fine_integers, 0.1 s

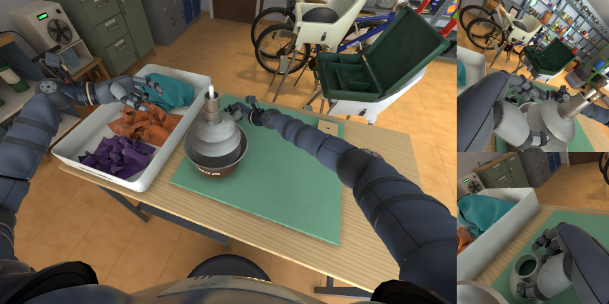R 696 50 62, -3 82 -57, 100 4 0, 39, tips 15 10 124, 15 84 126, 6 44 74, -10 40 66, -22 39 59. L 539 240 281, -24 -92 -32, -97 26 0, 60, tips 15 -9 124, 24 -84 126, 6 -84 125, -10 -40 66, -22 -39 59. Base. Camera 123 4 627, 58 3 -82, 5 -100 0
69595,4987,6237,-16037,-16672,-8345,3863,1465,1019,12449,1511,8352,12573,633,4413,7389,-972,3978,6605,-2172,3869,5930,53901,23961,28120,12123,-15878,8766,6040,1504,-867,12449,2392,-8413,12561,641,-8402,12546,-980,-4034,6568,-2172,-3869,5933,0,0,0

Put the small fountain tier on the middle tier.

69592,5740,5198,-16058,-16678,-8368,3308,1472,1139,12446,1518,8219,12569,633,4301,7389,-972,4084,6599,-2073,3867,5933,53886,23931,28137,12123,-15880,8766,6041,1491,-879,12450,2392,-8376,12561,642,-8363,12551,-982,-4040,6555,-2152,-3869,5935,1,0,-4
